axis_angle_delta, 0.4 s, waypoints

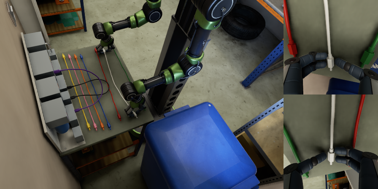R 309 -288 4, 14 -14 -98, 99 -1 14, 18, tips 0 -18 129, 12 17 130, -12 17 130. L 314 241 3, 13 15 -98, -99 1 -13, 17, tips 0 18 129, 12 -16 131, -12 -17 131. Base. Camera 640 678 1084, -33 -42 -84, -89 43 14

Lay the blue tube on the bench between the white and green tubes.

right position: 0.8 0.0 3.1; rotation: -0.16 -0.99 0.00 4.0; gripper: 1.7; thumb: 0.0 0.0 0.0; index: 0.0 0.0 0.0; middle: 0.0 0.0 0.0
left position: 0.8 0.1 3.2; rotation: 0.03 -1.00 0.01 5.1; gripper: 1.8; thumb: 0.0 0.1 0.1; index: 0.0 0.0 0.0; middle: 0.0 0.0 0.0
